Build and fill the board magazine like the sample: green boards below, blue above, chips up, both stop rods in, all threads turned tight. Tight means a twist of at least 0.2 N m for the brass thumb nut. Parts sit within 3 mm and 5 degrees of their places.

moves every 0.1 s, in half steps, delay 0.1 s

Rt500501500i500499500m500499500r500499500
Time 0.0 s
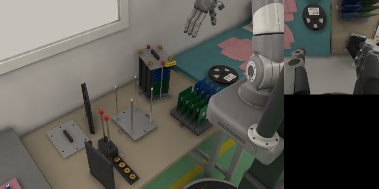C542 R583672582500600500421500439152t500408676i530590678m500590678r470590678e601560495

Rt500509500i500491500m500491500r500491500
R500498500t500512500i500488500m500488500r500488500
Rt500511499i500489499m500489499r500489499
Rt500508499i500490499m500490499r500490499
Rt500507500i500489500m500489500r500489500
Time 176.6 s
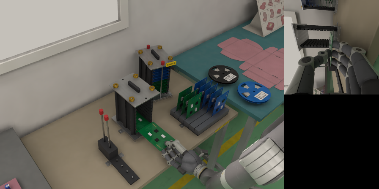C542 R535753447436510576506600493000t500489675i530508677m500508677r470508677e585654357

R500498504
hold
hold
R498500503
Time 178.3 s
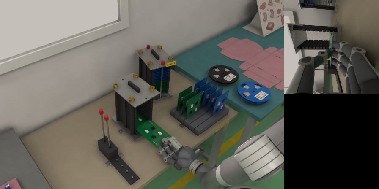C542 R531753451436511576508599492000t500489675i530508677m500508677r470508677e582655360

R475502532
R466504543
R458504552497500498500
R456502555495500497500
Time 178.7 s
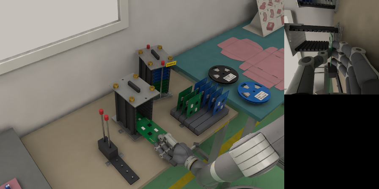C542 R526753457436511576507599492000t500489675i530508677m500508677r470508677e579656364

R461500547492500493500
R469498537491500492500
R480498526494500494500
R489500515498500496500t500515493i500491496m500492496r500493497
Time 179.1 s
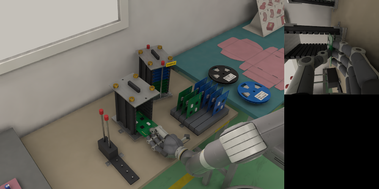C542 R517754468437517576511598487000t500489675i530508677m500508677r470508677e574653373

Rt500505498i500497499m500497499r500498499
R499498502498500499500t500499500i500501500m500501500r500501500
Rt500498500i500502500m500502500r500502500
Rt500497500i500503500m500503500r500503500
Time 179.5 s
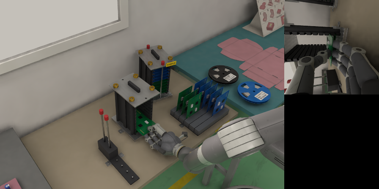C542 R516754470437519575513598486000t500488675i530509678m500509677r470509677e573652375

Rt500496500i500504500m500504500r500504500
Rt500492500i500508500m500507500r500507500
hold
Rm500505501r500505501
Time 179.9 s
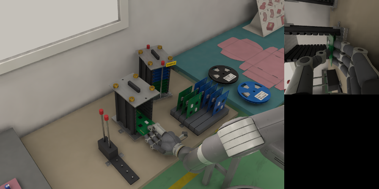C542 R516754470437520575513598485007t500484675i530514678m500514677r470514677e573652375

Rt500498501
hold
Rm500501500
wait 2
R511500490
R518500481
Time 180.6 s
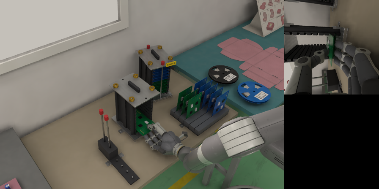C542 R516754470437520575513598485016t500479676i530519678m500519678r470518678e573652375

R521496475
R519492476
R511484485
R499478497
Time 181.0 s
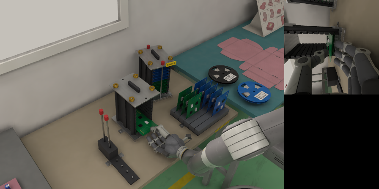C542 R520753465437520575513598485017t500479676i530519678m500519678r470518678e575650372

R489484510
R483492520
R477496528
R473498535
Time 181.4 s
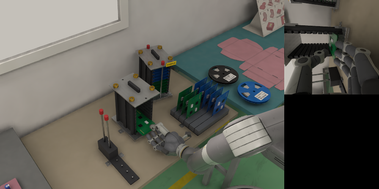C542 R518750466437520575513598485017t500479676i530519678m500519678r470518678e575647373

R473500535
R477500528
R484500519
R490500513
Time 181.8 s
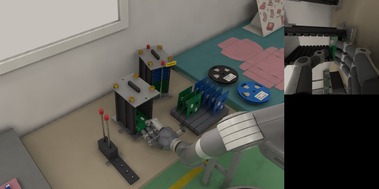C542 R512749473437520575513598485017t500479676i530519678m500519678r470519678e572649378

R492498509
hold
R499500502
hold
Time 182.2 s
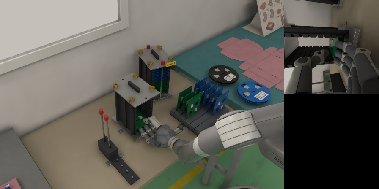C542 R510749476437520575513598485017t500479676i530519678m500519678r470519678e571649380

hold
hold
R513498486
R525494473499502502500
R539486465496508507500
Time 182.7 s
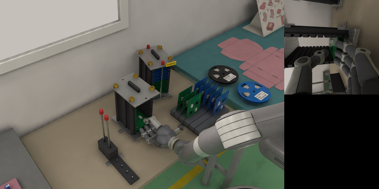C542 R511749475437520575513598485017t500479676i530519678m500519678r470519678e572649379

R553480468491520511500t500503500i500497500m500497500r500497500
R558470488479536520500t500505498i500498499m500498499r500498499
R558460511471552529500t500502500i500498500m500497500r500498500
R558458524468560535500t500504498i500498499m500498499r500498499
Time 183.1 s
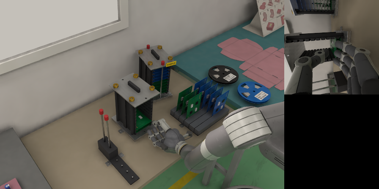C542 R522745469447521582501597476013t500481676i530517678m500517678r470517678e575639377

R554458527467562536500t500500501i500499500m500499500r500499500
R553458529467562536500
R552458530466564534500t500499501
R551460532466564534500
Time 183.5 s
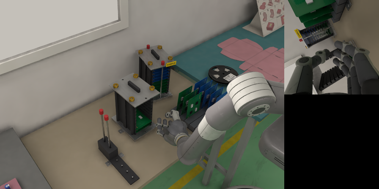C542 R535736474479533592462584462010t500482676i530516677m500516678r470516678e577620391

R548462533467564536500
R547464534469564537500
R544466535468564535500
R543468537468562535500
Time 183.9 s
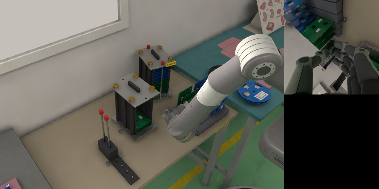C542 R547728481510553584425560471010t500482676i530516678m500516678r470516678e583603409

R542468539469562537500
R542470539469564537500
R542472539467564536500
R540476539469564537500
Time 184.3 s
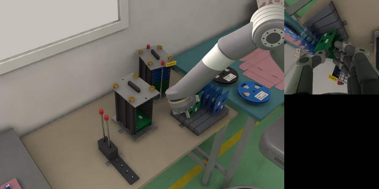C542 R557722488526576560405532501010t500482676i530516678m500516678r470516678e595591427

R539476541469562537500
R537478540468562539500
R538480543470562540500
R538482543471562538500
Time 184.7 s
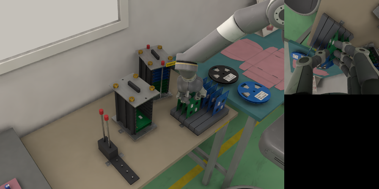C542 R565718495523593528409510541010t500482676i530516678m500516678r470516678e609582442

R535486539472558537500
R524498530478544529500
R516510521487528518500
R508516510493514508500
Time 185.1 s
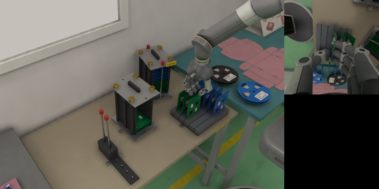C542 R572716502504600503432500573010t500482676i530516678m500516678r470516678e622579451

R502516504
R502510501499500502500
hold
hold
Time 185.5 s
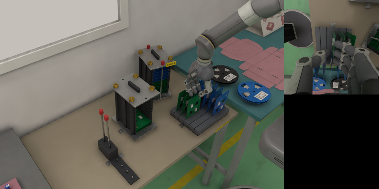C542 R573719503500600500436500577010t500482676i530516678m500516678r470516678e623580454

hold
R492512507
R486522513
R489526510
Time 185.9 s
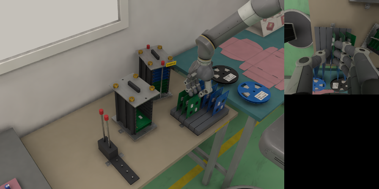C542 R572720504500600500436500577010t500482676i530516678m500516678r470516678e622581455

R498524503
R503520499
R500516500
R499512502
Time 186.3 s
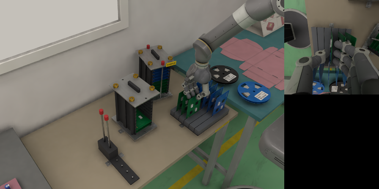C542 R571725505500600500436500577010t500482676i530516677m500516678r470516678e619583458

R500512500t500505500i500498501m500498501r500498501
Ri500498501m500497501r500497501
Rt500505500i500498501m500497501r500497501
Rt500505500i500497501m500496501r500496501
